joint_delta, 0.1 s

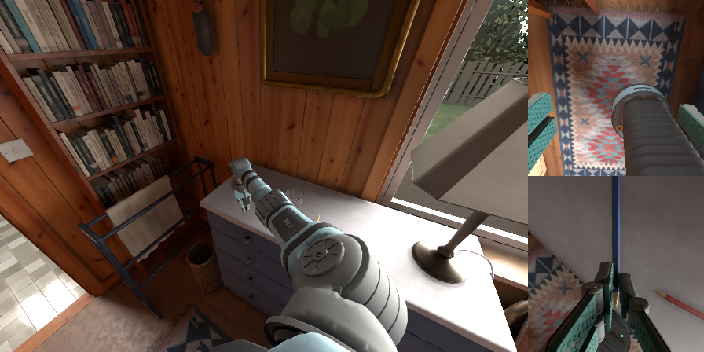R joints 46 40 40 21 -85 14, 444 -563 61, 8 -15 -99, -69 -72 6, 6. L joints 65 0 45 0 -110 0, 552 212 165, 0 0 -100, 0 -100 0, 120. Torso joints 458. Camera 65 -76 664, 41 -70 -58, -86 -51 0

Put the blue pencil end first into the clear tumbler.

R541522499441437311494 L500500501500500500500
